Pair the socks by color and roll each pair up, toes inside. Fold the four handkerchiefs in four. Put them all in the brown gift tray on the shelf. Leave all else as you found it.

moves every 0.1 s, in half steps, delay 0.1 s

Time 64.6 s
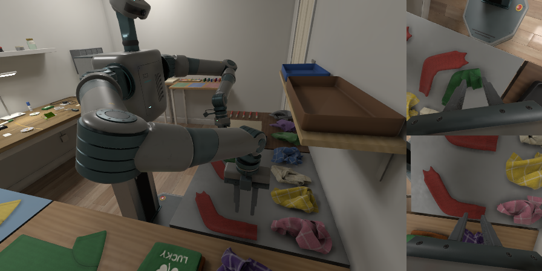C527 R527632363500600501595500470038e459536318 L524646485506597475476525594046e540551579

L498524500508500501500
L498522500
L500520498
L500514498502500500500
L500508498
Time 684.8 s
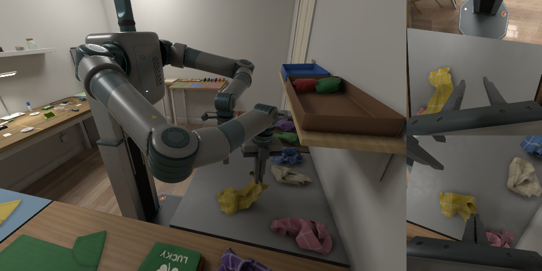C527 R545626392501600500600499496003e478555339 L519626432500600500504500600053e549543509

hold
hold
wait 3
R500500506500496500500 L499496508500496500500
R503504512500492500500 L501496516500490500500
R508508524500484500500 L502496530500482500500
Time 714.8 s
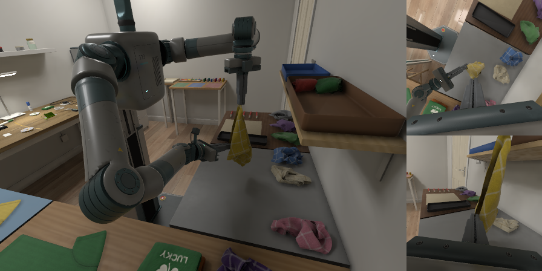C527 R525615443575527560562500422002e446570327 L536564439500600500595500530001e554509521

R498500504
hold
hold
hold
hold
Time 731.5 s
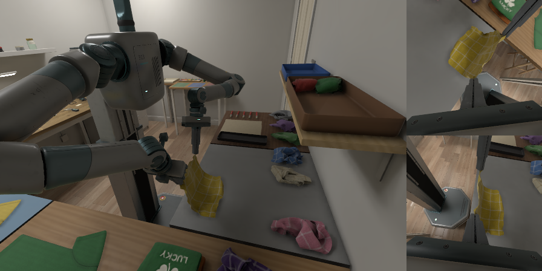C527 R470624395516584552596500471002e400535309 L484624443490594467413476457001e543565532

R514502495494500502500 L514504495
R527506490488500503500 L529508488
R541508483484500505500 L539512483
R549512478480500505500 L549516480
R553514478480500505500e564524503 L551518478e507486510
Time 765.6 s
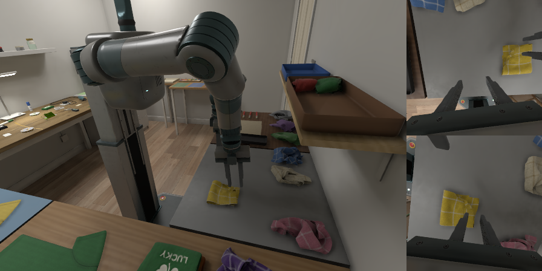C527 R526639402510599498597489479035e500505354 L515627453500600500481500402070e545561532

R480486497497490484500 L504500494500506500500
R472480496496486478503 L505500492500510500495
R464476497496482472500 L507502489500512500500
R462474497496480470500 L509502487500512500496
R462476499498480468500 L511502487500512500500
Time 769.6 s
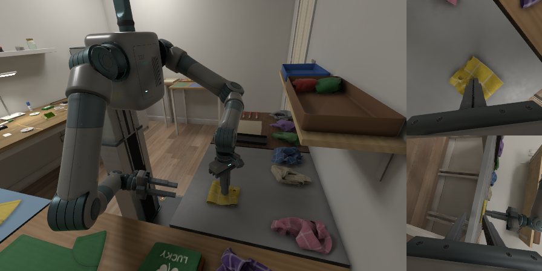C527 R462654415596526497526403499047e408598343 L515651404499600501421500439002e532566485

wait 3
L500498502
L500500502
hold
L498502502
L498502502
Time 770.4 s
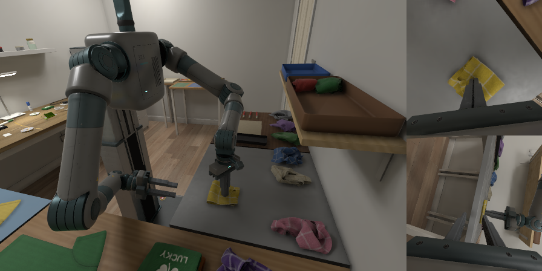C527 R462653415596526497526403499047e408597343 L515653404500600500421500439002e532567485

hold
hold
L500500502500500500508
L502500504500500498500
L504500506500500496508
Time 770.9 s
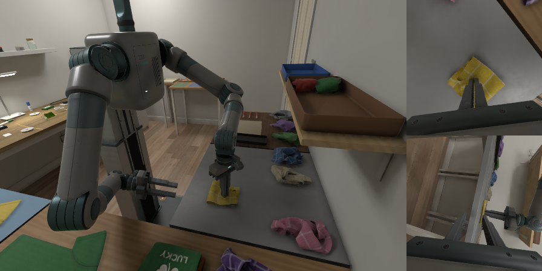C527 R462653415596526497526403499047e408597343 L515653404500600500421500439010e531567485

L507502510
L509500509500500498508
L511500511
L509502509500500500508
L509502509
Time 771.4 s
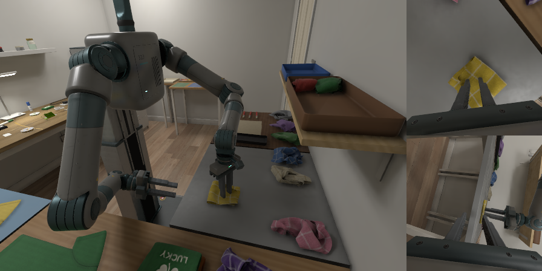C527 R462654415596526497526403499047e408597343 L517653405501600500421501439033e532566486

L507502510500500502509
L509500511
L509502511500500500508
L509502511
L509502509500500500508
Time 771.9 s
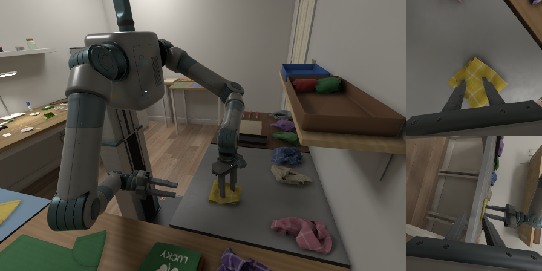C527 R462654415596526497526403499047e408597343 L519653406501600500420501439050e533566488

L509502511
L509502511500500500509
L509502511
L509502509
L507502508
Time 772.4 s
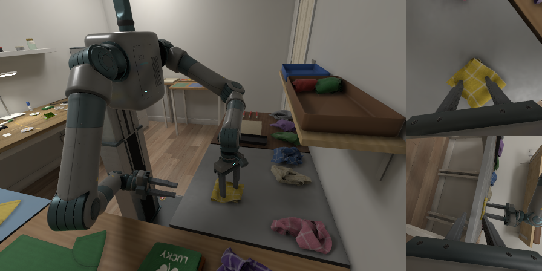C527 R462653415596526497526403499047e408597343 L521653408501600500420501439066e534566490

L505502508
hold
L500502504500500500503
L498502504500500500503
L498502504500500500503
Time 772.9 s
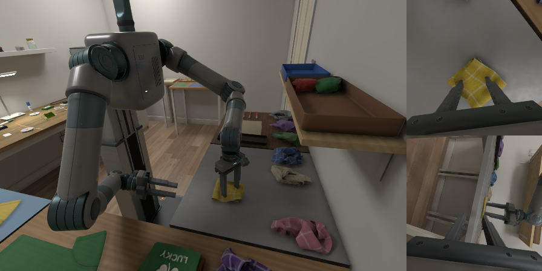C527 R462653415596526497526403499047e408597343 L521653409501600500420501439068e535566490

hold
L498502504500500500497
hold
hold
hold
L498500504500500500506
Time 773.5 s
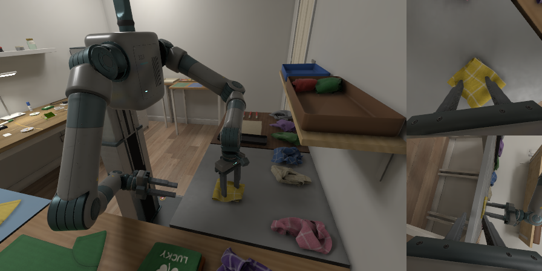C527 R462653415596526497526403499047e408597343 L521653409501600500420501439066e535566490

L500500504
L502502506500500500509
L505502508
L507502510500500500508
L507502510
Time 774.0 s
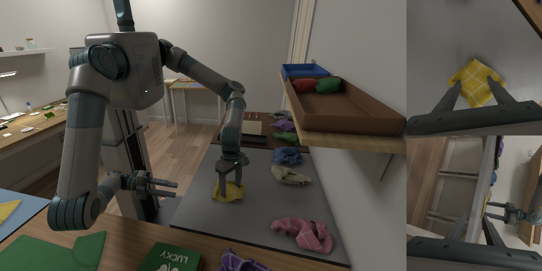C527 R462653415596526497526403499047e408597343 L522653409501600500420501439086e535566491

L507502510500500500507
L509502509
L507502510500500500504
L507502510
L505502508
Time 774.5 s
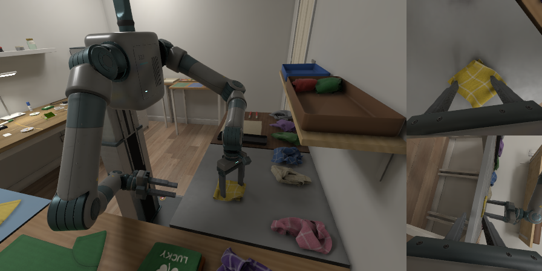C527 R462653415596526497526403499047e408597343 L524653411501600500420501440096e536565492

hold
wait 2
L500496504
L500492504
L502482504500498500500
L500474504500496500495
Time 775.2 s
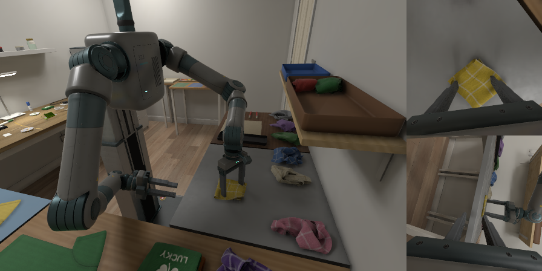C527 R462654415596526497526403499047e408598343 L524652411501600500420501439097e536565493

L498474504500488500500
L492480503500478500496
L490488501500470500500
L488492501500466500496
L486494501500464500500
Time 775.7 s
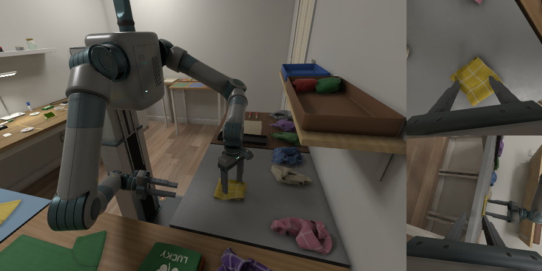C527 R462653415596526497526403499047e408597343 L524648411501600501430501429084e537565493

L486494499498462500495
L486494501498462502500
L486494501500462502495
L486492501500462500500
L486492499500464500500
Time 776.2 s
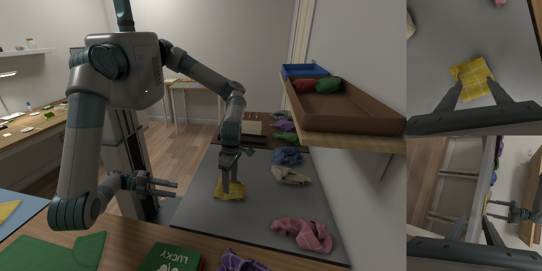C527 R462653415596526497526403499047e408597343 L521647411500600500453500412074e535567494

L490494501500470500500
L492496501500478500500
L494498502500488500500
L496498502500494500497
L498498502500498500497
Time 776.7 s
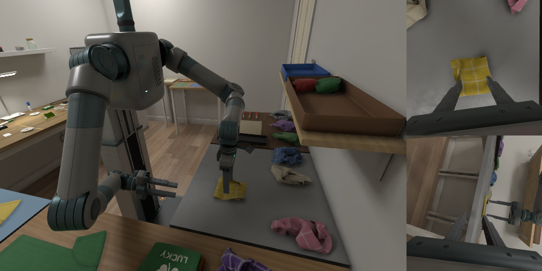C527 R462653415596526497526403499047e408597343 L519647411500600500470500405074e534569494

hold
hold
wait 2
L504500502500506500489
L510500499500512500466
L518504497498518500500
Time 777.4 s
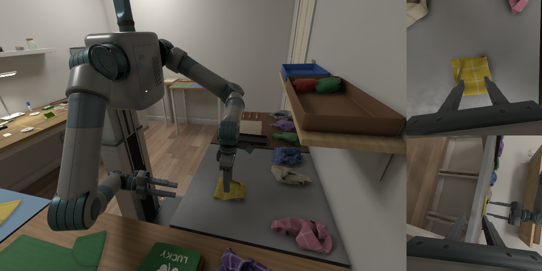C527 R462653415596526497526403499047e408597343 L519647411500600501469500405045e534569493

L524506496498524500477
L526508496498526498500
L528508496500528498486
L524508498500524498500
L522510502500518500500
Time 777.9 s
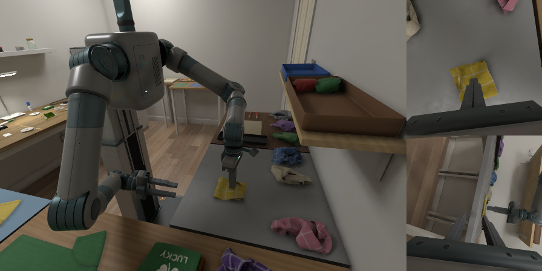C527 R462653415596526497526403499047e408597343 L525649409500600500452500412000e535567492

L519512511498510500500
L517514517
L516510523
L516506525
L516502527
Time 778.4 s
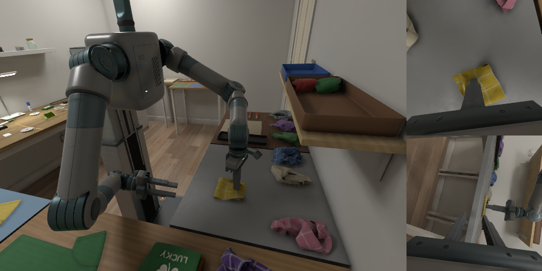C527 R462653415596526497526403499047e408597343 L529651412500600499447499415000e536567496

L516500525
L516498525
L518498525
L516500523
L511500519
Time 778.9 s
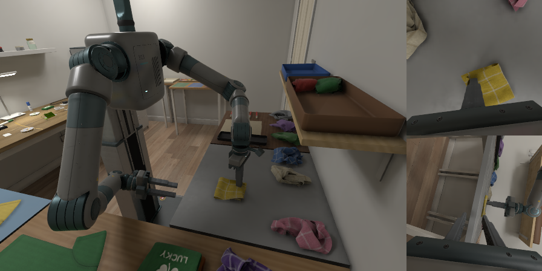C527 R462653415596526497526403499047e408597343 L533652417500600499447499415000e538567501

L509502515
L505500512
L503500508
hold
hold
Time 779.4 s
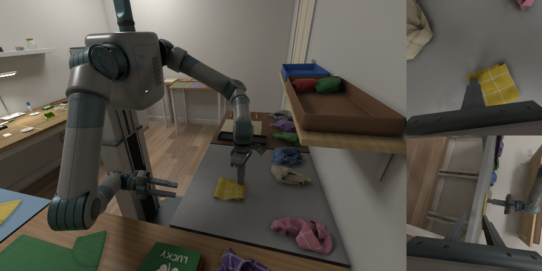C527 R462653415596526497526403499047e408597343 L535652420500600499447499415000e539567503

hold
L498500502
L498504502
L498508502
L500512502
L500514502
L498512502
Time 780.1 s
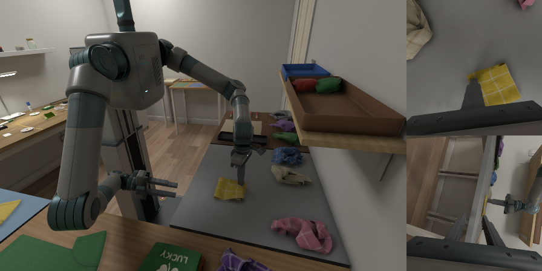C527 R462653415597526497526403499047e408597343 L535653420500600499447499415000e538567503

L498510502
hold
hold
hold
L500506504
L500500504500500498510
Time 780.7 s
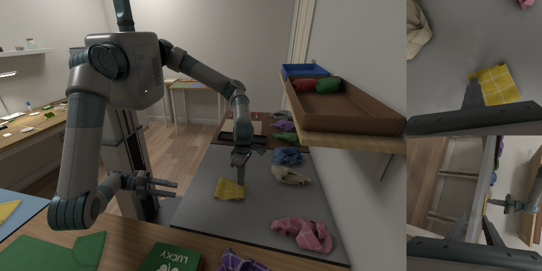C527 R462654415597526497526403499047e408597343 L535653420500600499447499415000e538567503

L502494506502500498506
L500486506502500498514
L492480501500496500500
L479480493500490500527
L469484486500486500500
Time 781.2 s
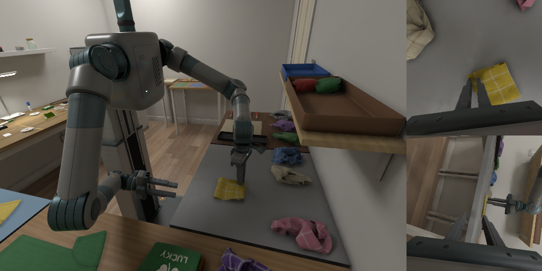C527 R462653415596526497526403499047e408597343 L534650419500600500449500414031e539566503

L461488481500484500517
L456490477500482500500
L456492479500480500517
L456492479500480500500
L458492479500482500507
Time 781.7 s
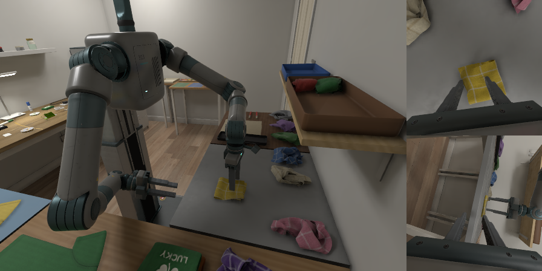C527 R462653415596526497526403499047e408597343 L525648414500600500461500408065e536568498

L465492482500486500500
L473494488500490500500
L486496495500494500500
hold
hold
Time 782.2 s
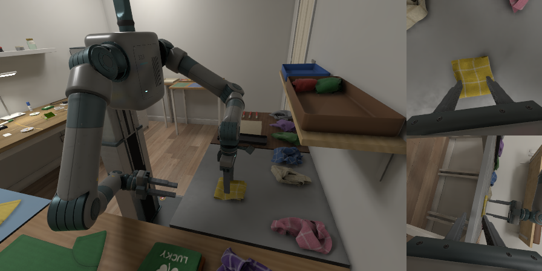C527 R462653415596526497526403499047e408597343 L520648412500600501468501405072e534569494

L498498502
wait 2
L498500502
L500504502
L500510502
L500514502498498500500
L498516500
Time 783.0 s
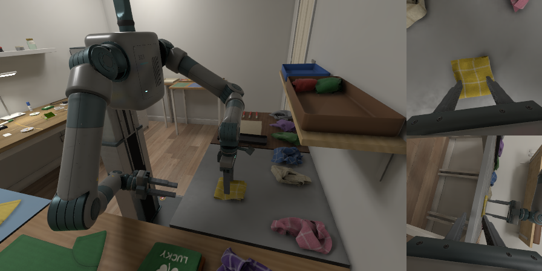C527 R462653415596526497526403499047e408597343 L520649412500600501468501405072e534570494

L498516502
L498514502
L498510502
L498506502
hold
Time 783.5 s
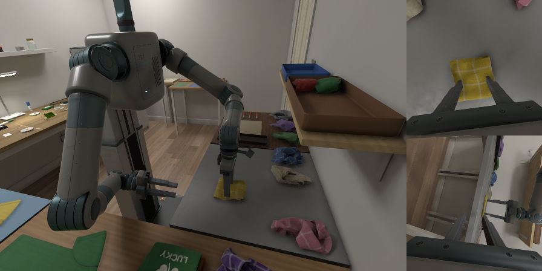C527 R462653415596526497526403499047e408597343 L520652411500600500469500405072e533571495

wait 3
L500500502
L500502502
L498504502
L498504502
hold
hold
